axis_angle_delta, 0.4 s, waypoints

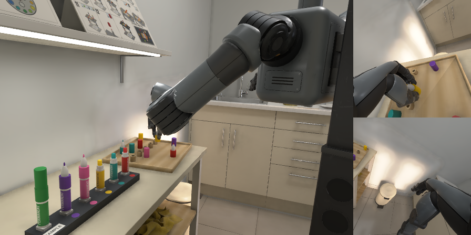R 380 -425 281, 0 -1 -100, 100 -1 0, 96, tips 17 -13 122, 29 106 123, 6 107 125, -18 107 121. L 574 110 78, 1 0 -100, -88 47 0, 16, tips 17 -30 123, 25 -63 125, 6 -62 125, -13 -40 61. Base. Camera -230 813 358, 69 -70 -18, -71 -71 4

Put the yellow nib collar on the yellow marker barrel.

right position: 0.0 0.0 0.0; rotation: 0.54 0.03 0.84 0.6
left position: -4.2 7.8 3.3; rotation: 0.01 0.01 1.00 17.4; gripper: 0.2; thumb: 0.1 -1.2 -0.3; index: 0.0 0.6 -0.2; middle: 0.0 0.6 -0.2; ring: 0.0 -0.1 -0.4
base: 0.0 0.0 0.0
